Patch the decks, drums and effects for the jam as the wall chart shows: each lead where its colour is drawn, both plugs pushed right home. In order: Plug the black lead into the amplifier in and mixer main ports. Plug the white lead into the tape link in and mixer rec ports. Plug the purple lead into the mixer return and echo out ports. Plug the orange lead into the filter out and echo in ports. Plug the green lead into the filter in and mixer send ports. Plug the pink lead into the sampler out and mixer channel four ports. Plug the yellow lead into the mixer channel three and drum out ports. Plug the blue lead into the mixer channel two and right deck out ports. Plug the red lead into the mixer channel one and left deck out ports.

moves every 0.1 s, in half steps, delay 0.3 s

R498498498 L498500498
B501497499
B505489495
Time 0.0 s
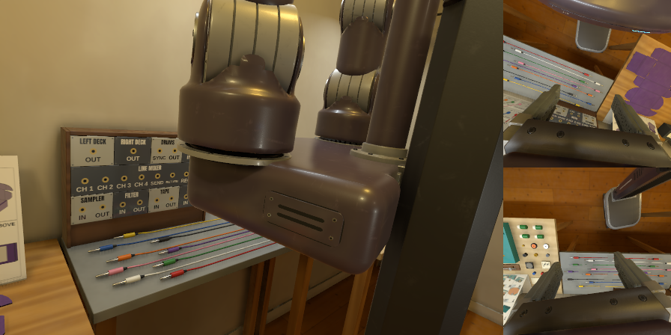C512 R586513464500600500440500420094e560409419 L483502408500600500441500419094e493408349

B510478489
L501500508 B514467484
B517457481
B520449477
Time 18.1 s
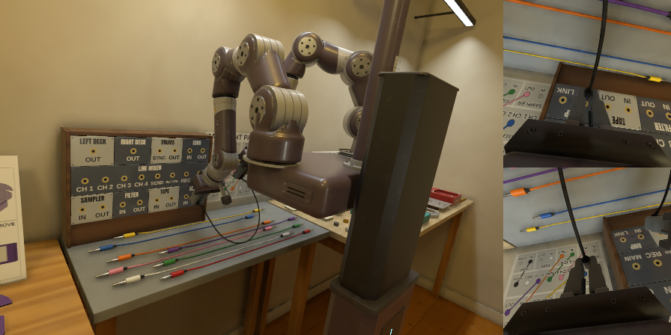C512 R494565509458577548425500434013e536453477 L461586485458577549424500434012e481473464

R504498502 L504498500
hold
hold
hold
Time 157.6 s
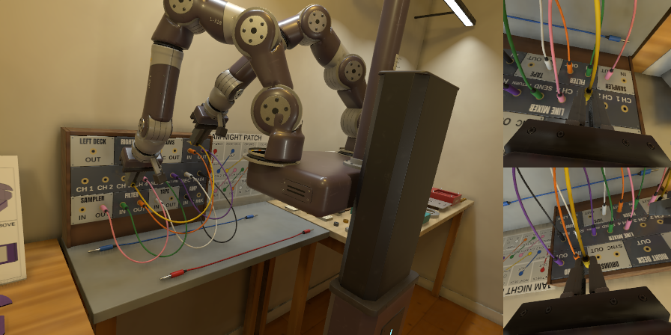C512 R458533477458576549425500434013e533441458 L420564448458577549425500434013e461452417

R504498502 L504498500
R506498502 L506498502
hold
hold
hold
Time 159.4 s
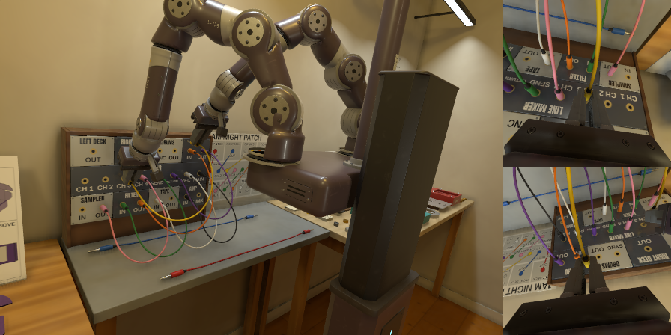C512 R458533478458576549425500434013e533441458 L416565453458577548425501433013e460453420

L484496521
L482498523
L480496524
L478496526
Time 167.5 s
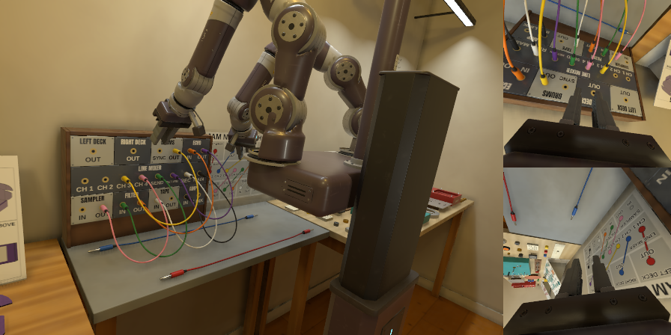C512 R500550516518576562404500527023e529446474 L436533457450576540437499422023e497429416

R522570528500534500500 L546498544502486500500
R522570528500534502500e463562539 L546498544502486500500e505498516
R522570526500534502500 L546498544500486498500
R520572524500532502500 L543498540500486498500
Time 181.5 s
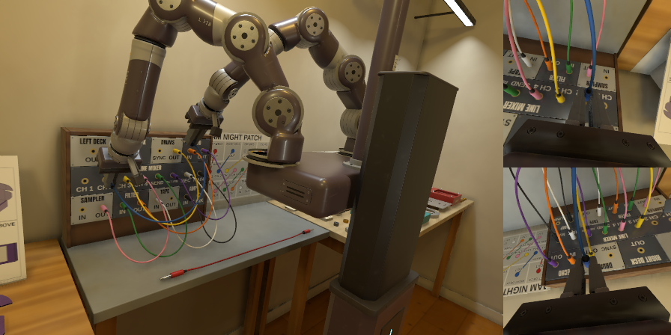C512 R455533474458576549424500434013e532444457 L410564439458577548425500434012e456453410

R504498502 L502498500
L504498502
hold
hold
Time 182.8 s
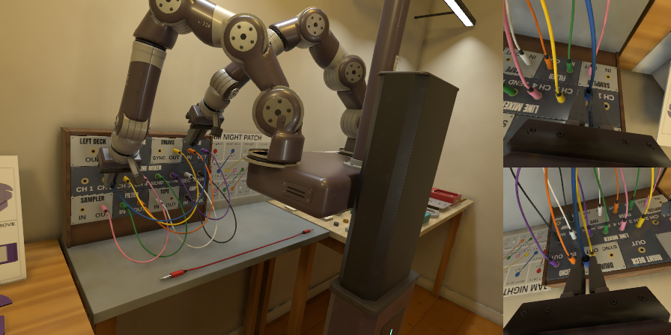C512 R455533475458576549424500435013e532444457 L408565442458577548425500434012e455454412

hold
L504498500
hold
L502498500
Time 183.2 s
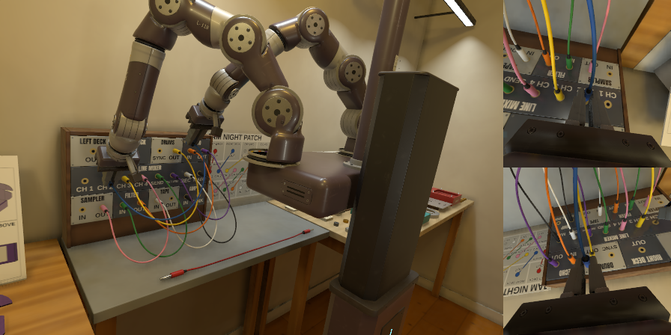C512 R455533475458576549424500435013e532444457 L406565444458577548425500434012e455454414

L495496508
L489496515
L484498521
L482498523
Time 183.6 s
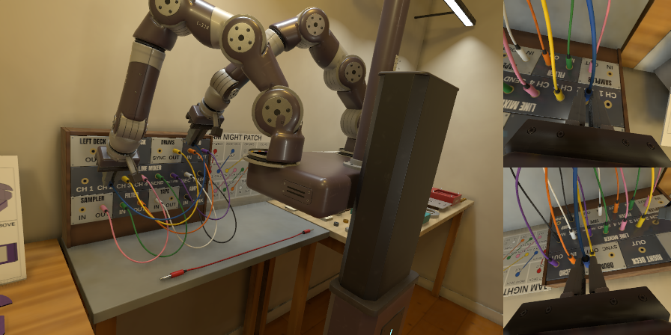C512 R455533475458576549424500435013e532444457 L406565444458577548425500434012e455455414

L480496524
L478496528502500502500
L484496521
hold
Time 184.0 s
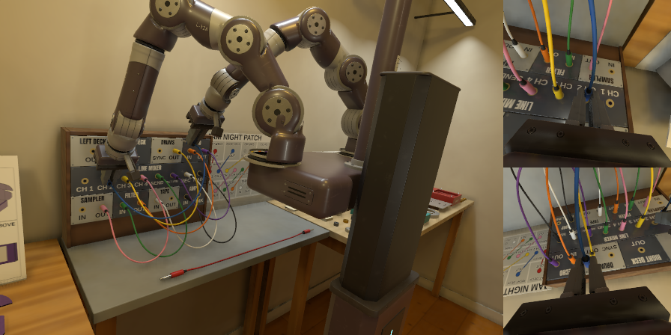C512 R455533474458576549424500434013e532444457 L404565447459578547425500434012e454455416

hold
hold
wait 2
L493496509
L498498504504500504515
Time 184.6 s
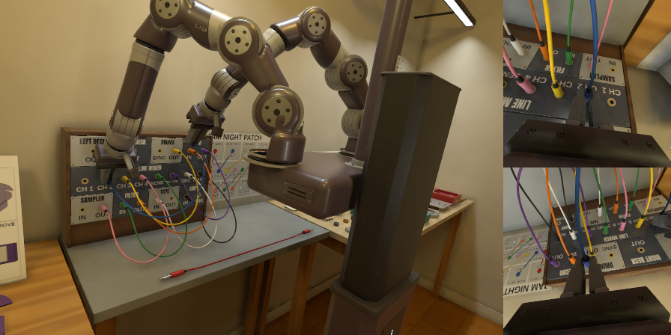C512 R455533474458576549424500434013e532444457 L403565448459579546426500433012e454455418

L498498504504500504510
L500498504502500502500
hold
L504492494
R504496498 L511476487
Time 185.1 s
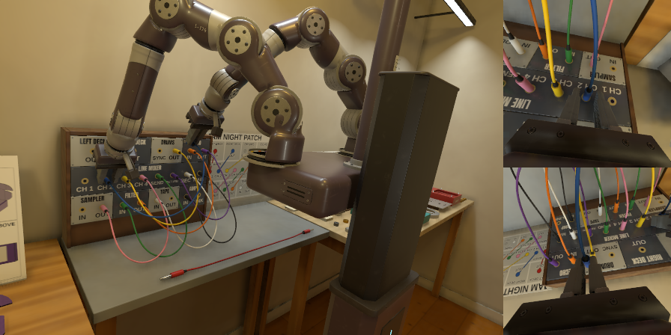C512 R455533475458576549424500435013e532444457 L402565449458577547426500433022e454456417

R500496496498500502500 L520456480
R482498480493500507500 L525440466500502500500
R461498463487498515500 L524430452
R446498447482498521500 L523428444
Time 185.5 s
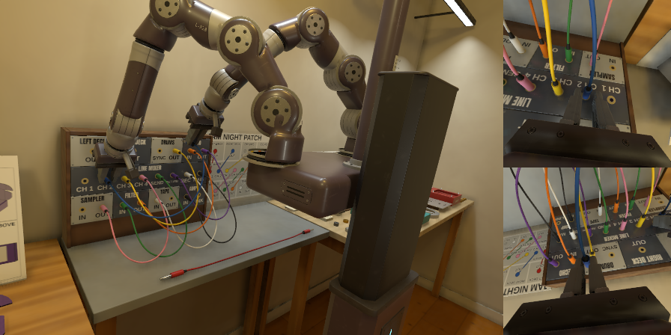C512 R455533475458576549424500435013e532444457 L403563448457577547426500433022e455454416

R435496438478500526500 L521432440500502500500
R431496436476500528500 L519436437
R433500440476498526500 L517438441
R434514448478498526500 L516448453500500500500
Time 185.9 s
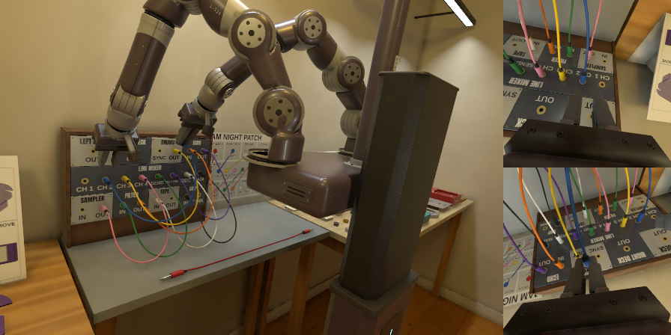C512 R447533468451576543425488435013e530446455 L407549438458577548425500434022e464442409

R439528459478498524500 L513462465
R456538478484498519500 L508478481
R474540498493498509500
R490524503498498504500
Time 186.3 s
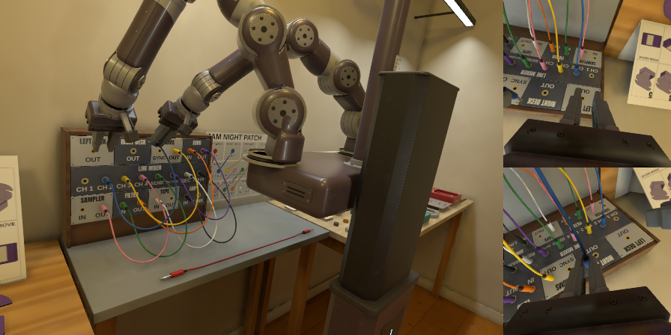C512 R432535456437571531429463440013e524454452 L410536426458577548425500434022e474433402

R500506502
hold
hold
hold
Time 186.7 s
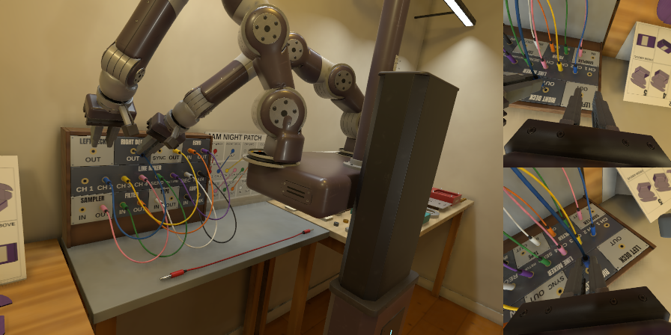C512 R424543454431568525433454442013e520462452 L411534423458577548425500434022e476432401

hold
hold
hold
R501500506500502500500
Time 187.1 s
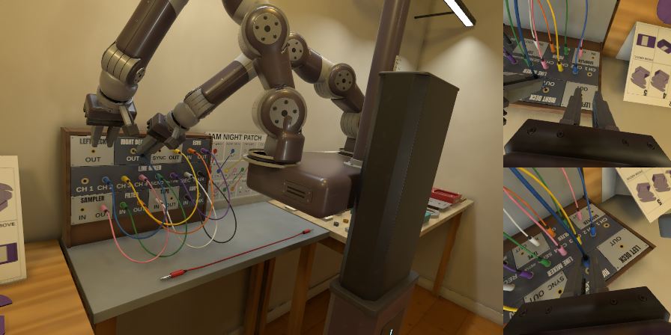C512 R424543454431568525433453442013e520461452 L411534423458577548425500434022e476432401

R497502514
R493502517502502502500
R489498517
R489496515500500500500
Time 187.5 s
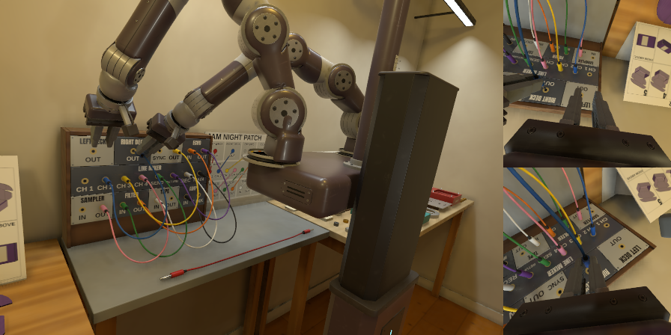C512 R424543454431568525433454442013e519462452 L411534423458577548425500434022e476432401

R491498513
R495498508
hold
L504498500
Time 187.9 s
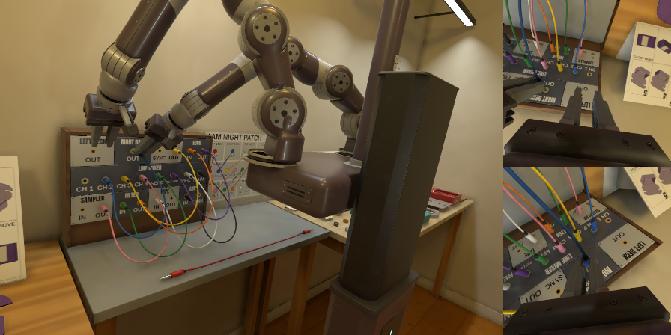C512 R422543458431568527432454443013e518463454 L411534423458577548425500434022e476432401

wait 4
R504496498
hold
hold
hold
R495496508
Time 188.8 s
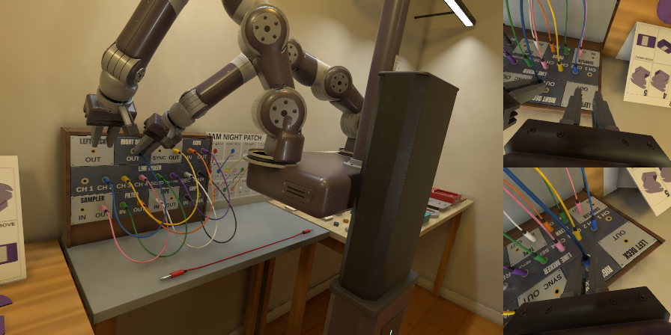C512 R421543459431568526432454443013e517464454 L411534423458577548425500434022e476432401

R489496515
R484498521
R482498523
R480496526
R476498528
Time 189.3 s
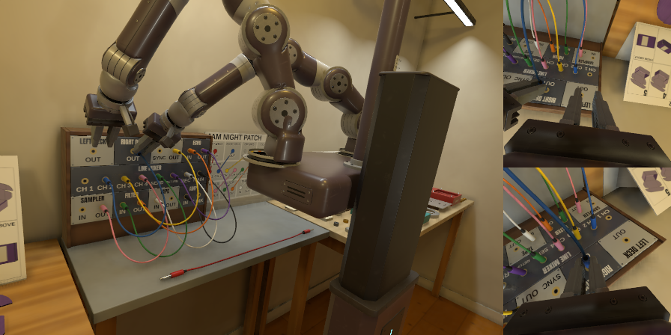C512 R420543460432568526432454443013e517464455 L411534423458577548425500434022e476432401

R480498524
hold
hold
hold
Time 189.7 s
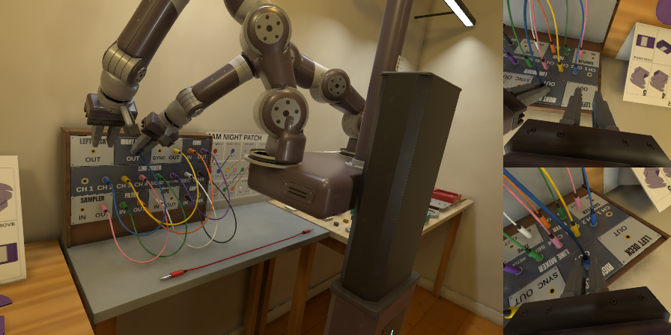C512 R418543463432568525433454442013e515466457 L412533423458577548425500434022e476432401

R493496509
R500494502502502504514
R500494502502502504510
hold
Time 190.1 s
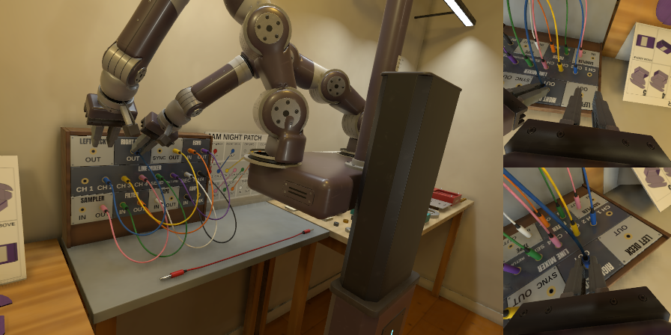C512 R417543463432569525433454442013e515466457 L412533423458577548425500434022e476432401

hold
R510494497 L508496499500498500500
R530478501 L522496498502486502500
R555464511 L536498499502470502500
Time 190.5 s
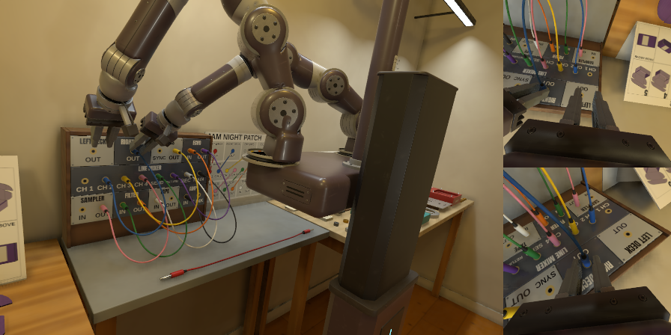C512 R417543464431568526433453443023e515466457 L411534424458577548425500434022e476432401

R580462529500502498500 L546496500500464500500
R596470546500506496500 L550496498500464500500
R601484559501518494500 L548498498500464500500
R603494565499530488500 L546500498500464498500
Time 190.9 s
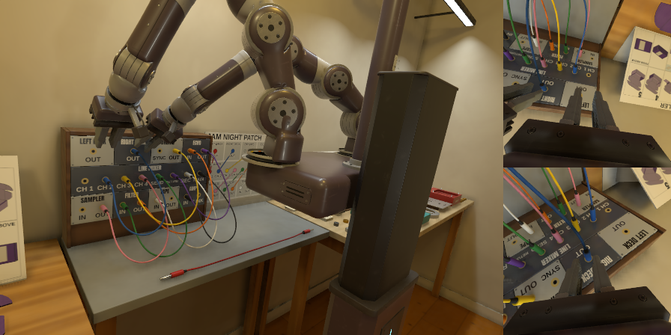C512 R422539464431567526433453442023e520459457 L414534423452576544433500426022e480430403

R603498569499536486500 L547500496500462498500
R602500571499538486500 L547500496500462500500
R604500571499538486500 L546500498500464500500e551500512
R604498571499538484500 L546498500502464500500e537496511
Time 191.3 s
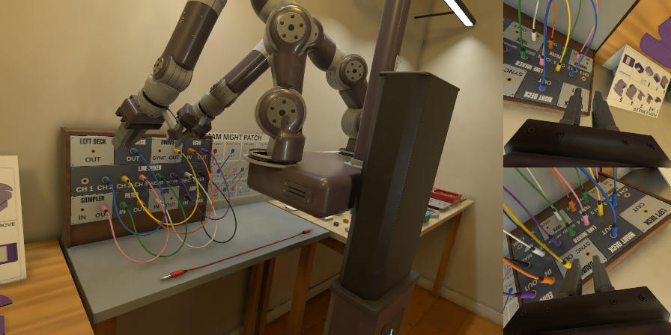C512 R443534475437570534425456451023e531446461 L424533423442576529456500410022e491428407

R603498569501538484500 L536500503502462498500e519494512
R603500569501538486500 L524500506502462498500
R605502567499538486500 L525500508500462498500
R605508565499538486500 L531500509500462500500e500496522
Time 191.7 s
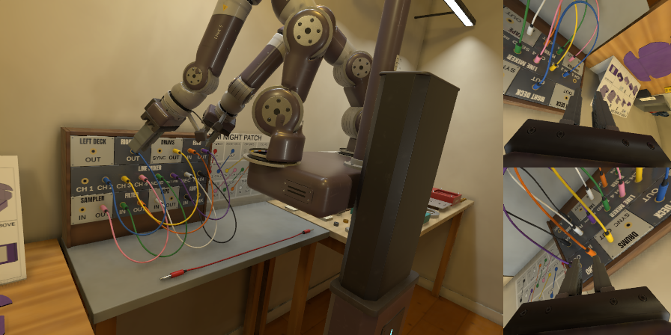C512 R465534489455576547411463474023e539439465 L434533422436576512482500402022e503428409

R608520557499538486500 L539500509500462500500e506498521
R611532543499538484500 L548498506502462500500e510500519
R608546529499538484500 L552500500502462500500e511498517
R605560517499538486500 L554504497500462498500e507504517
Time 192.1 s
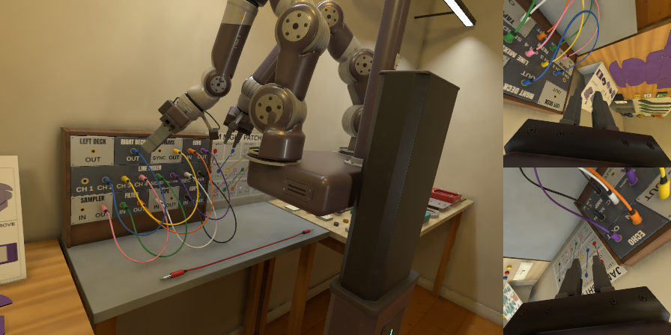C512 R487534503476579556404472499023e545434469 L440534423436576493510500401022e503426413

R599568510501538486500 L555512493500462498500e504506520
R596570506501536486500 L553518488502462498500e500510526
R596570502499536486500 L550528484502462500500
R596570502499536488500 L542538481500464500500
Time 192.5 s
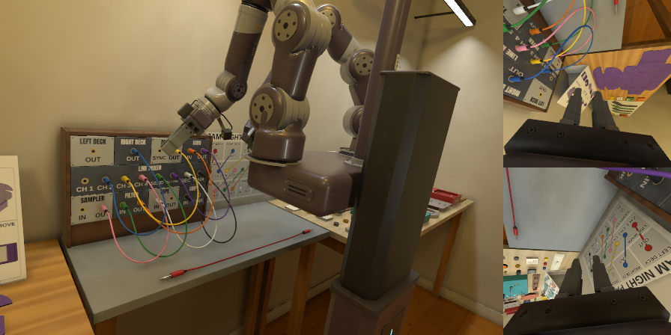C512 R510544509500581559405482526023e543437472 L451534423440576476537500407022e505426417

R594570504499536488500 L529560486500474498500
R592570502497534488500 L517582493500486498500
R590570502497534488500 L508596497
R590570502499534488500 L506602499502498500500
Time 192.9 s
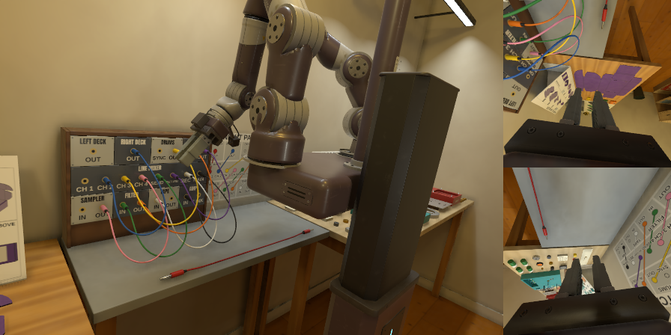C512 R530560510524580555414490551023e535447475 L461540420448576461561500421022e503430425

R588570501499524492500 L504606498
R584574501498512496500 L504606500502500498500
R572580500 L504604500
R558584501 L504604502
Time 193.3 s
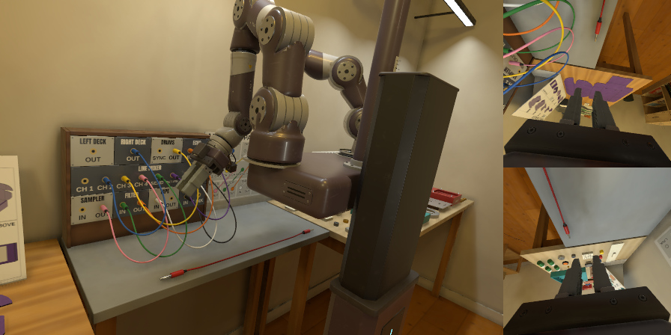C512 R550576510545577545430499571023e526462482 L463560419451576457566500425022e493447442

R536576499 L502604502
R516562499 L502600502
R504534498 L502584502
L502562502
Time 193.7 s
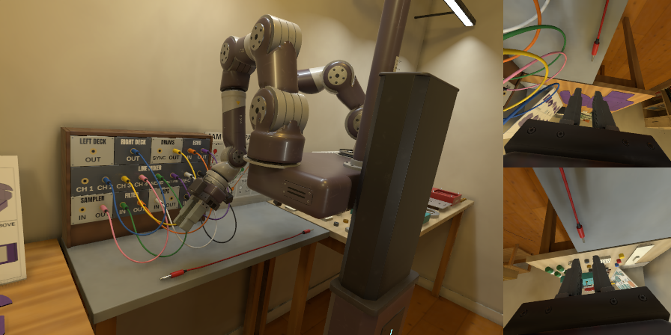C512 R566594510549576542434501575023e525482489 L464583419452576456567499425022e487471453

L502532500
Re498498500 L502510500e505506486
hold
hold
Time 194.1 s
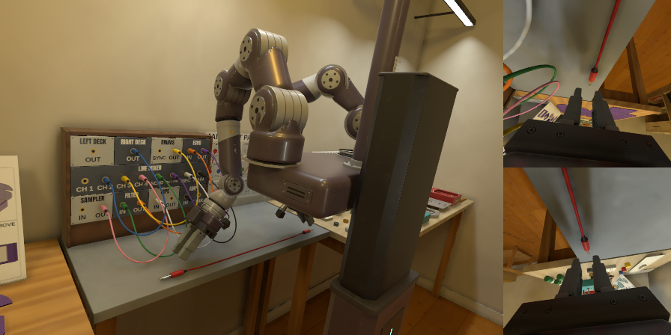C512 R568603510549576542434501575023e525491490 L464602419452576456566499425022e485490457

hold
hold
R500500500
R500502500
